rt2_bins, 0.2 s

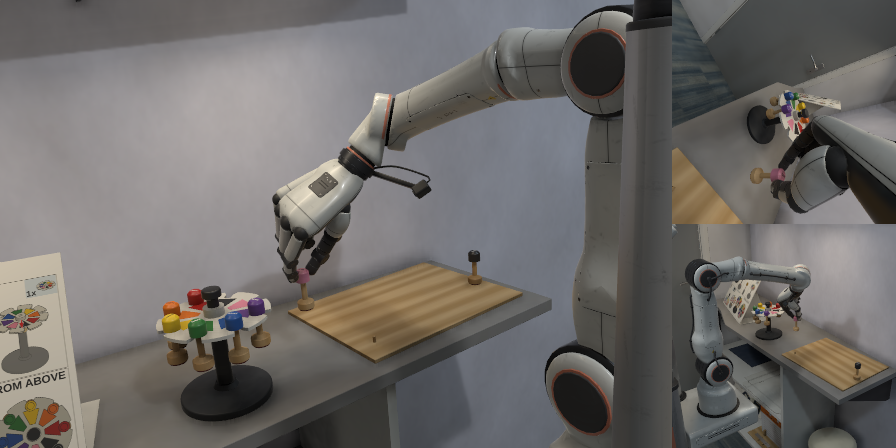R 551 123 152, 48 5 -87, -13 99 -1, 6, tips 21 48 176, 22 87 178, 9 63 90, -14 60 80, -31 60 72. Base. Camera -257 548 469, 82 -51 -26, -55 -83 -10

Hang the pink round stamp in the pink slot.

0 112 154 136 127 129 155 255 128 128 128 128 128 128 128 128 128 128 128 128 128 128 128 128 128 128
